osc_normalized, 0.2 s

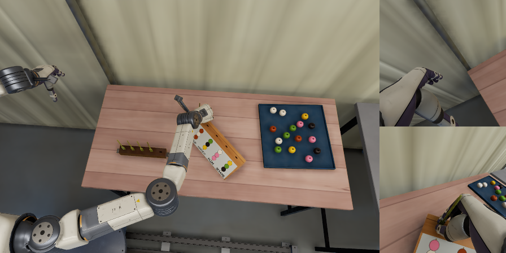R 604 -673 75, 28 16 -95, 53 -85 1, 0, tips 16 36 125, 17 51 126, 6 44 68, -10 41 60, -22 40 55. L 615 -108 306, 0 0 -100, -100 0 0, 96, tips 15 12 123, 21 -106 124, 4 -106 125, -13 -107 122, -28 -104 102. Base. Camera 56 -646 1151, 41 2 -91, 0 -100 -2

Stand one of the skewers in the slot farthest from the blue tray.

[-0.002, 0.003, -0.001, 0.000, 0.000, 0.000, 0.99, 0.000, -0.037, 0.002, 0.000, 0.022, 0.005, 0.000, 0.000, 0.000, 0.000, 0.000, 0.000, 0.000, 0.000, 0.000, 0.000, 0.000, 0.000, 0.000, 0.000, 0.000, -1.00, 0.000, 0.000, 0.000, 0.000, 0.000, 0.000, 0.000, 0.000, 0.000, 0.000, 0.000, 0.000, 0.000, 0.000, 0.000, 0.000, 0.000, 0.000]
